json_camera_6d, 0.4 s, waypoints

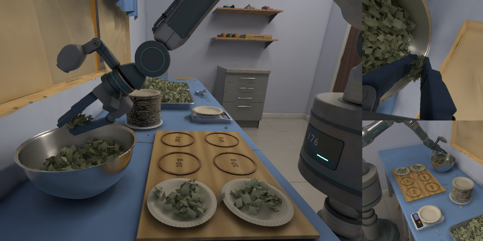R -265 6 468, -81 58 8, -56 -75 -35, 12. Base. Camera 342, 3 -94 -33
{"arm": {"position": [-0.265, 0.006, 0.468], "rotation": [0.141, 0.332, -0.933, -0.564, -0.748, -0.351], "gripper": 0.012}, "base": [0.000, 0.000, 0.000]}

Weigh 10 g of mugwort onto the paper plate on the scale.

{"arm": {"position": [-0.237, -0.075, 0.593], "rotation": [-0.033, 0.332, -0.943, -0.570, -0.781, -0.255], "gripper": 0.012}, "base": [0.000, 0.000, 0.000]}
